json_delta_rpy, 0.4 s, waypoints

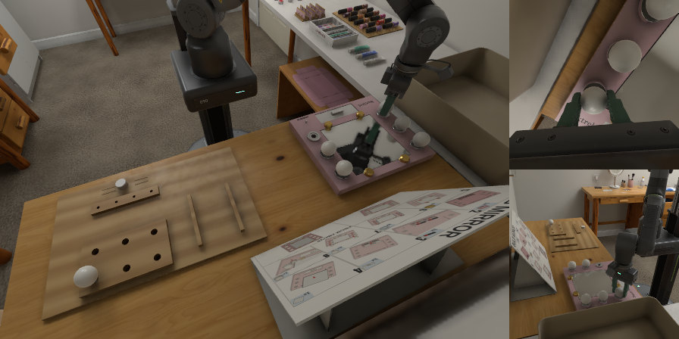R 450 440 60, 0 0 -100, 62 -79 0, 38. Base. Camera 858 -136 553, -56 19 -81, 36 93 -3

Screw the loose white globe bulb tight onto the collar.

{"arm": {"position": {"x": -0.3, "y": -0.1, "z": 0.0}, "rotation": {"roll": -0.1, "pitch": 0.0, "yaw": -52.8}, "grip": 0.29}}
